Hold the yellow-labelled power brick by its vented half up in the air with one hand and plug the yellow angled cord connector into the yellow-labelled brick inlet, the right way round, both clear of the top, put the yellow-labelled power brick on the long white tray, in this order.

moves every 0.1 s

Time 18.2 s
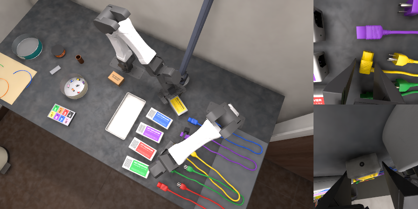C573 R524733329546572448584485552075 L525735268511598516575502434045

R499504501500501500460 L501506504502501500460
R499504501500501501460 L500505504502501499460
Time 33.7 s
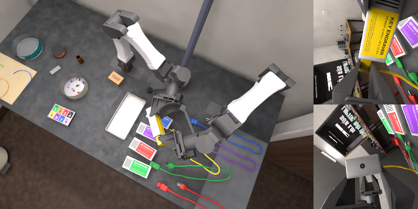C573 R496689294467510406550586491058 L502681270412543479546588490025

R495486500495503498500 L496491502499501504500
R496486499495503497500 L496492504499502503500
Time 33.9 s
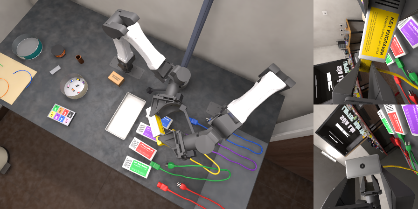C573 R496688294467509406549587491058 L502681271412543481545589490025

L497493502499501503500
R497487499496503496500
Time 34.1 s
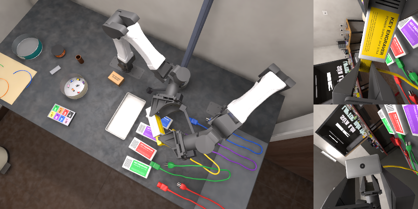C573 R496688294467508406549587491058 L502680271412543481545589490025

L497493501
hold
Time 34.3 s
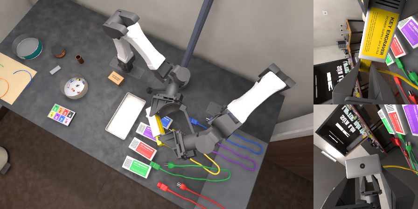C573 R496688293467508406549587491058 L502680271412543481545589490025

L497493501499501503520
hold
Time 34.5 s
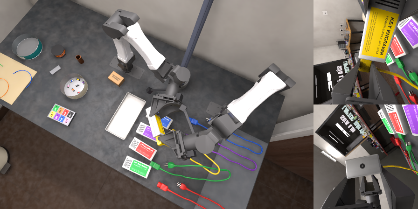C573 R496688294467508406549587491058 L502680271412543481545589490038

L497493502
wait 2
L501493502
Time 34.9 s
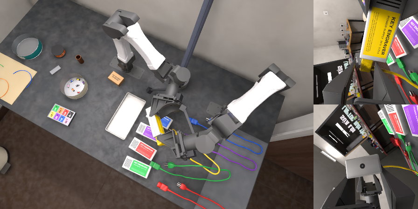C573 R496688294467509406548587491058 L502680271411542481545589490045

L506491503
L515489504499500501500
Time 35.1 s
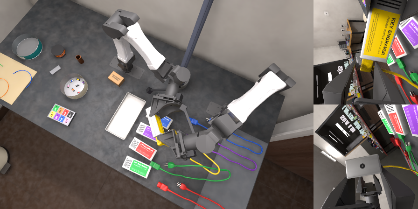C573 R496688294467509406548587491058 L502679271411542481544589490045

L525492502499500498500
L536500496498498494500
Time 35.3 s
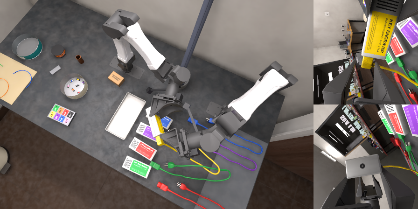C573 R496688294467509406548587491058 L506678272411542481545589489045

L544509490496497491500
L548516482494496487500
